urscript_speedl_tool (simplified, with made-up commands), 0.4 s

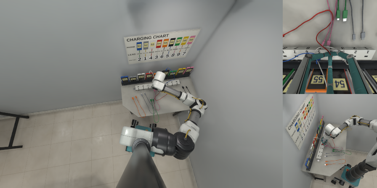R 133 1010 482, -3 98 21, -93 -10 35, 0, tips 0 -4 200, 5 4 201, -6 4 201. Base. Camera 1081, 0 93 36, 100 0 0

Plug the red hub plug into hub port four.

speedl(in_tool([-0.014, 0.007, 0.004, 0.00, 0.00, 0.00]), a=5)
rq_move(223)
set_thumb([0.000, 0.000, 0.000])
set_index([0.000, 0.000, 0.000])
set_middle([0.000, 0.000, 0.000])
set_base([0.000, 0.000, 0.000])
